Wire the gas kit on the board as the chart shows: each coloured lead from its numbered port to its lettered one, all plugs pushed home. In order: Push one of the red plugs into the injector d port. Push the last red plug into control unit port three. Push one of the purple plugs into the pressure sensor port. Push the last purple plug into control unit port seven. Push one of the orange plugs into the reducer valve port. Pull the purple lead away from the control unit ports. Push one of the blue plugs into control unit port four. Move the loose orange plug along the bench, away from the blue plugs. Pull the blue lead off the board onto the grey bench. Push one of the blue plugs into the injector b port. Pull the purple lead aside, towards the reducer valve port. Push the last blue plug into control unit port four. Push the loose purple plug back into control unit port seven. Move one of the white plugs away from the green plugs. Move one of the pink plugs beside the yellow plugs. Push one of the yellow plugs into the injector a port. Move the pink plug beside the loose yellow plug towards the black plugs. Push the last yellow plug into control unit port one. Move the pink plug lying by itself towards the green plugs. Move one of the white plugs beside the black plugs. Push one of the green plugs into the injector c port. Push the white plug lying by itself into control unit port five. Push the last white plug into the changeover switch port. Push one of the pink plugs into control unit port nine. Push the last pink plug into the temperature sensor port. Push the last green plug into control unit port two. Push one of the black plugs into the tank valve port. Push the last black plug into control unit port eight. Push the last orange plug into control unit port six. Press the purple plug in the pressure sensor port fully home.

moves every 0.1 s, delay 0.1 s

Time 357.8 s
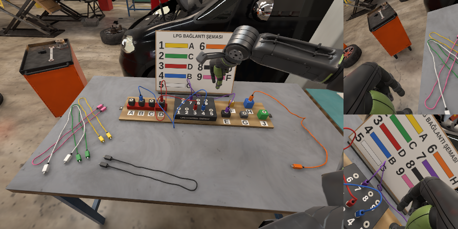C545 R545586380511599504482498598012t515528624i515566625m506544574r490540566l479539560e603543310 L370583312515599508547500412012t515472624i515434626m506457574r490460566l479461560e367548210 E482545

R534492482496502518500
R525494487497502515500
R516496492498502511500
R508498496
hold
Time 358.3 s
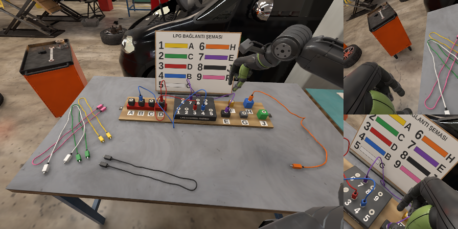C545 R557583373483599498486499599012t515528624i515566625m506544574r490540566l479539560e618548293 L370583312515599508547500412012t515472624i515434626m506457574r490460566l479461560e367548211 E482545

hold
hold
hold
hold
B500502497
B499507487
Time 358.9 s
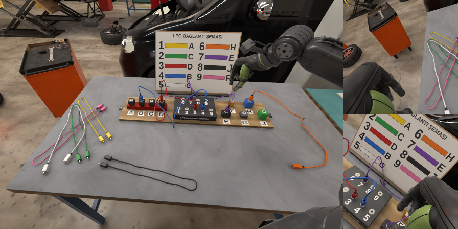C545 R557584373483599498486500599012t515528624i515566625m506544574r490540566l479539560e618548292 L370583312515599508547500412012t515472624i515434626m506457574r490460566l479461560e367548210 E482545

B498515474
B497523460
R497497497500500500500 B496530449
B496535440
B496539433
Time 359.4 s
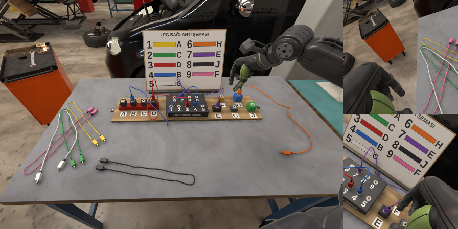C545 R557584372483599498486500599012t515528624i515566625m506544574r490540566l479539560e617548292 L369583312515599508547500412012t515472624i515434626m506457574r490460566l479461560e366548210 E482545

B496542428
B496543426
B496542426
B496539431
B496536438
